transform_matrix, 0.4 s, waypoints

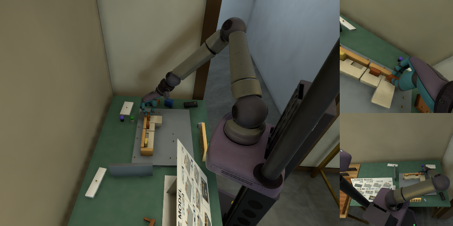R 537 -89 91, -3 16 -99, 90 42 4, 7, tips 14 37 124, 23 58 125, 6 59 125, -10 43 56, -22 42 51. Base. Camera 74 635 889, 31 -66 -68, -89 -46 4
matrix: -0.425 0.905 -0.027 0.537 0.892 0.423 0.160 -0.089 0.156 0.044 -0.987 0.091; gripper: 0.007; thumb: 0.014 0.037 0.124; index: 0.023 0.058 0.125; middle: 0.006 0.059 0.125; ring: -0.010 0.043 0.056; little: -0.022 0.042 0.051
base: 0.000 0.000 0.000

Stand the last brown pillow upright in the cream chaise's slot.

matrix: -0.430 0.902 0.039 0.534 0.903 0.429 0.018 -0.085 -0.001 0.043 -0.999 0.087; gripper: 0.000; thumb: 0.016 0.054 0.118; index: 0.021 0.049 0.122; middle: 0.005 0.052 0.121; ring: -0.010 0.042 0.056; little: -0.021 0.041 0.051
